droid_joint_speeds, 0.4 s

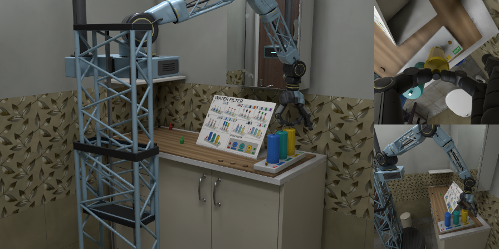R joints 39 63 7 85 -4 32 18, 692 -406 1042, 5 5 -100, 64 -77 -1, 12, tips 0 -19 157, 30 95 176, 0 16 159, -30 94 176. Torso joints 855. Base. Camera -1356 -1179 1493, 81 54 -20, 56 -83 0

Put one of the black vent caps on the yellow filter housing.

[0.00, 0.04, 0.00, -0.02, 0.00, -0.02, 0.00, 1.00, 0.000, 0.000, 0.000, 0.000, 0.000, 0.000, 0.000, 0.000, 0.000, 0.000, 0.000, 0.000, 0.000, 0.000, 0.000, 0.000]
